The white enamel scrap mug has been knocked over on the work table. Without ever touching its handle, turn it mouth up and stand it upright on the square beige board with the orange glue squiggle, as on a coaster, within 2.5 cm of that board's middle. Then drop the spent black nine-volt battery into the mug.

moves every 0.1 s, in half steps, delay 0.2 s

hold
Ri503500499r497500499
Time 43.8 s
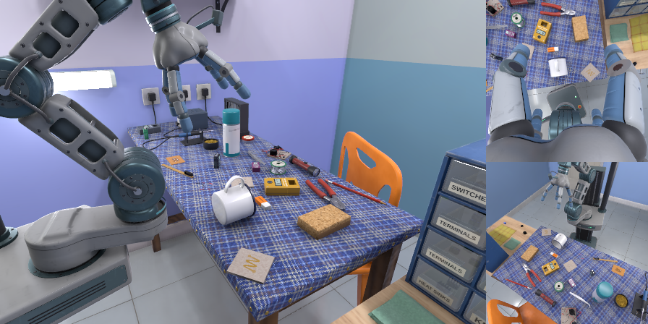C524 R479531402539591515467530410161t500407658i593500658m500593658r407500658e402519374

Ri511500495r489500495
Ri518500490r482500490
Ri521500487r479500487
hold
Ri512500491r488500491
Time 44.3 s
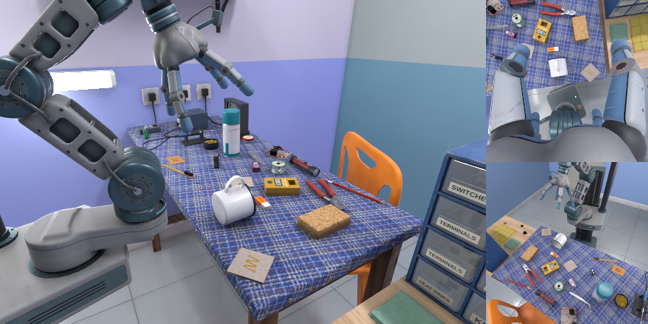C524 R479531402539591515467530410161t500407658i606500651m500593658r394500651e402519374

Ri509500493r491500493
Ri507500494r493500494
Rt500501500m500499500
R502506502498496500500t500512500m500488500
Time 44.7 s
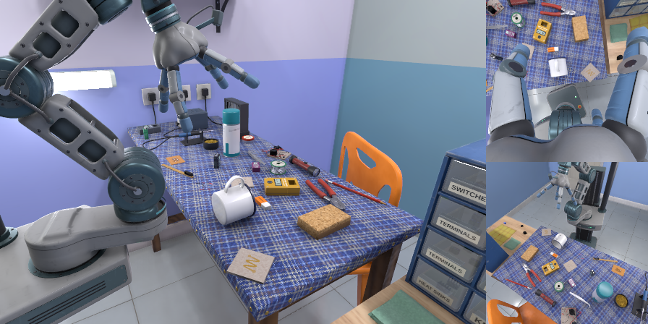C524 R479531402539591515467530410161t500407658i622500640m500593658r378500640e402519374

R504514508496490498500
R507528514490484496500t500511499m500489499
R511540520486476497500t500511499m500490499
R513548525484470495500t500512500m500489500
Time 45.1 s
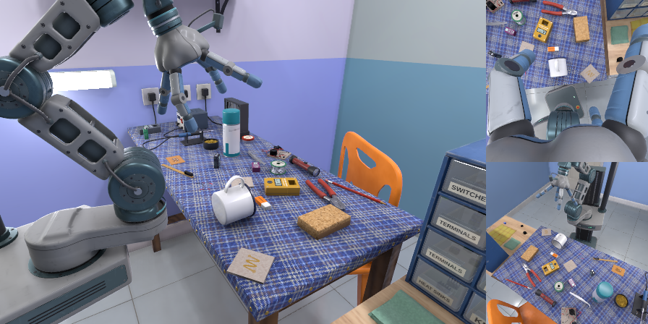C524 R480533403539591515471528408146t500418658i624500638m500583658r376500638e401519374

R515552527482468495500t500503500m500494500
R513554527482466495500t500509501i498500502m500486501r502500502
R511554529482466495500t500504500i499500500m500495500r501500500
R513552525484468495500t500504500m500494500
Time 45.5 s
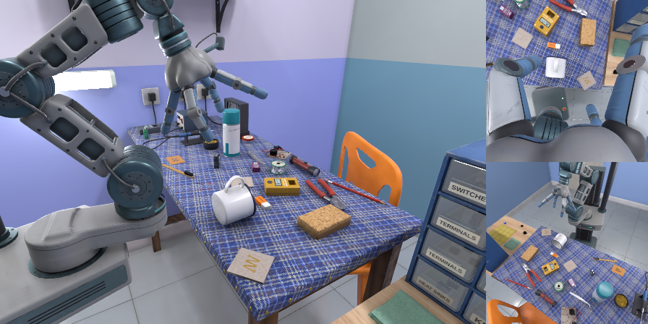C524 R483544408539591511493516401125t500428657i624500638m500572658r376500638e398520379

R513550527484468495500t500515499i497500503m500478498r503500503
R515550527482468495500t500499500i501500499m500501500r499500499
R515550527484470495500
R513550525484470495500t500492500m500512500
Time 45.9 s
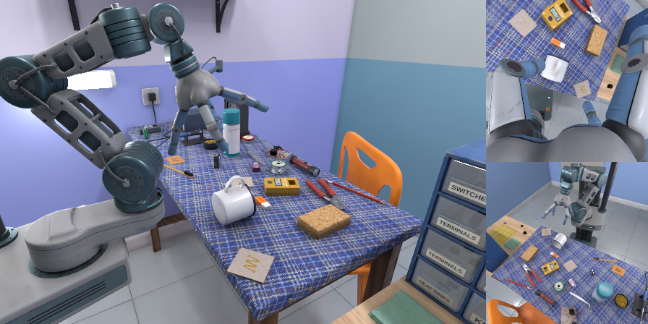C524 R486555414540591509517502402097t500441658i622500640m500556658r378500640e394520396

R513550521482470495500
R513550519482472493500
R511544520484474493500
R509534514486478495500
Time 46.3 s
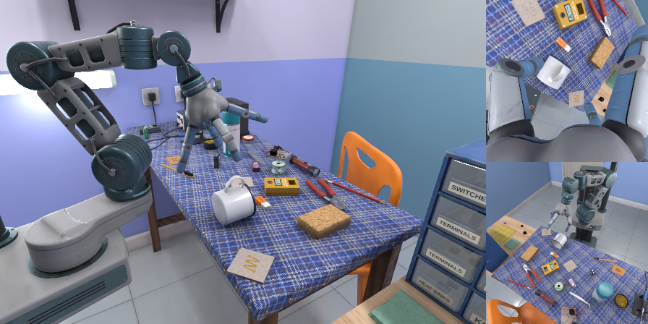C524 R489566419541591508540490409115t500433658i624500638m500567658r376500638e391514412

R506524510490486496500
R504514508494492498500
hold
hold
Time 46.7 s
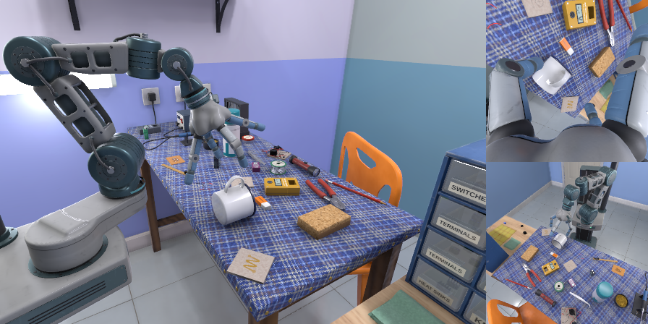C524 R490573422543590505552481417116t500433658i624500638m500567658r376500638e391512410

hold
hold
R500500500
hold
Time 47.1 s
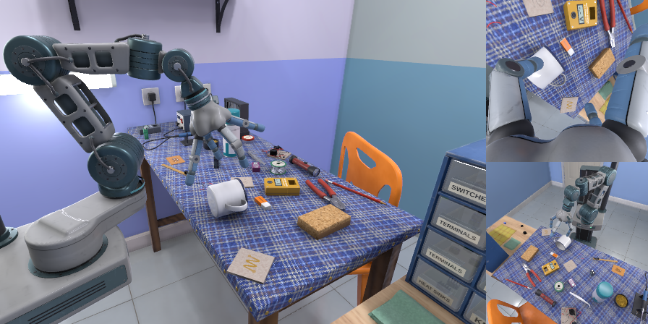C524 R490573423543590505552480417116t500433658i624500638m500567658r376500638e391511410

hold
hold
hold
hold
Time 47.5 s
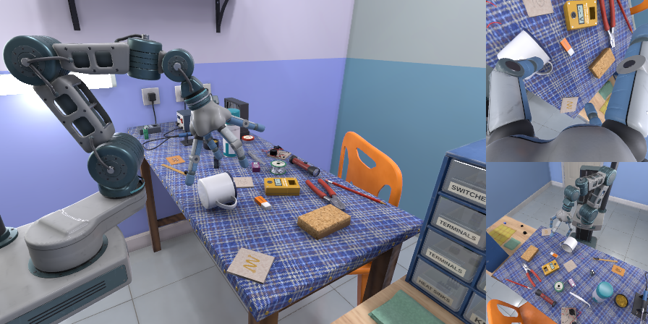C524 R490573423543590505552480417116t500433658i624500638m500567658r376500638e391511410

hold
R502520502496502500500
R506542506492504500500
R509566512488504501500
